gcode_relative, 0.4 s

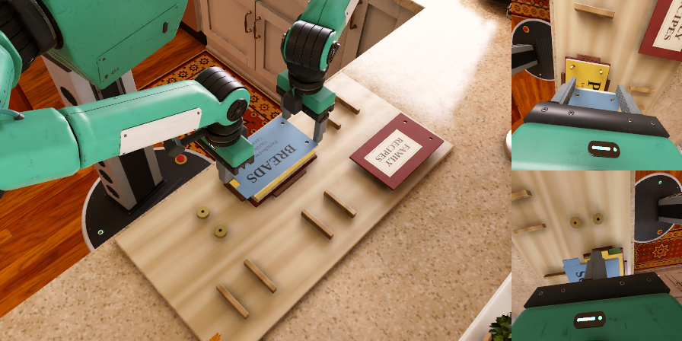R 476 -114 1029, 0 -2 -100, -99 15 -1, 0. L 519 80 1027, 1 1 -100, 99 -15 1, 78. Base. Camera 830 -474 1751, -36 46 -82, 79 62 0

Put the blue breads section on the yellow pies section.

T1 G91 G1 X-16.4 Y30.5 Z-10.2
T2 G91 G1 X-16.1 Y30.4 Z-9.9 A0.0 B0.0 C0.0 S78.0
